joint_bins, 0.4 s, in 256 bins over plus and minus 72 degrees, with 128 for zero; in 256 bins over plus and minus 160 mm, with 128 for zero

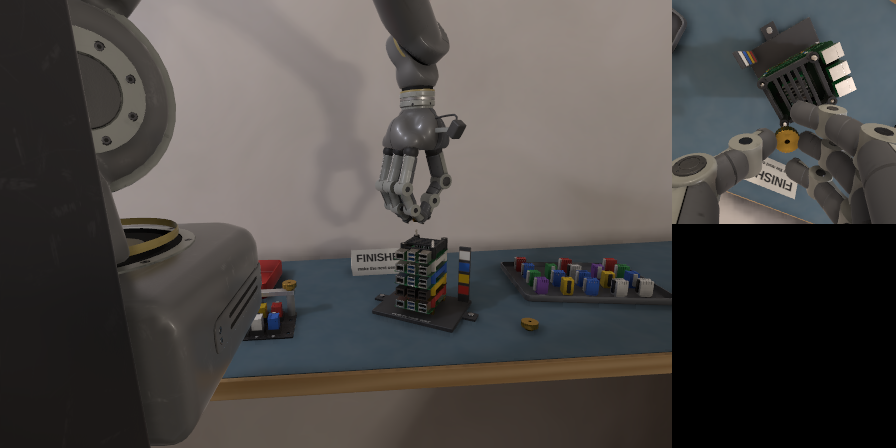R joints 42 25 7 105 -20 59 -167, 482 -309 178, 0 0 -100, -48 88 0, 18, tips 0 -19 175, 30 14 176, 0 22 179, -30 13 176. Torso joints 758. Base. Camera -194 -197 310, 97 5 -23, 5 -100 -4

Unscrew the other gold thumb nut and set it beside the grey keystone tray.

130 127 127 126 128 132 126 5 128 128 128 128 128 128 128 128 128 128 128 128 128 128 128 128
